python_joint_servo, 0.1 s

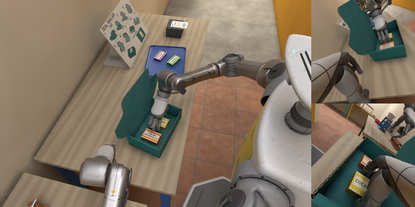R joints 33 47 -45 118 77 -68 -34, 505 -124 23, 0 0 -100, -5 100 0, 70, tips 12 8 134, 25 93 135, 7 96 135, -12 93 131. L joints 36 67 -44 132 64 -58 14, 533 206 138, 0 0 -100, -59 81 0, 28, tips 15 -20 122, 16 -82 124, 7 -47 80, -11 -44 71. Torso joints 715. Base. Camera 194 414 957, 33 -53 -78, -87 -50 -3
right.servo_j([0.577, 0.813, -0.792, 2.054, 1.340, -1.195, -0.586])
right.gripper.move(0.070)
right.move_thumb(0.012, 0.008, 0.134)
right.move_index(0.025, 0.093, 0.135)
right.move_middle(0.007, 0.096, 0.135)
right.move_ring(-0.012, 0.093, 0.131)
left.servo_j([0.629, 1.171, -0.772, 2.305, 1.115, -1.015, 0.248])
left.gripper.move(0.028)
left.move_thumb(0.015, -0.020, 0.122)
left.move_index(0.016, -0.082, 0.124)
left.move_middle(0.007, -0.047, 0.080)
left.move_ring(-0.011, -0.044, 0.071)
torso.move(0.715)
base.move(0.000, 0.000, 0.000)

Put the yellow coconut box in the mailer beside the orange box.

right.servo_j([0.605, 0.835, -0.768, 2.096, 1.373, -1.221, -0.545])
right.move_middle(0.006, 0.097, 0.135)
right.move_ring(-0.012, 0.094, 0.131)
left.gripper.move(0.029)
left.move_thumb(0.015, -0.019, 0.123)
left.move_ring(-0.011, -0.044, 0.070)
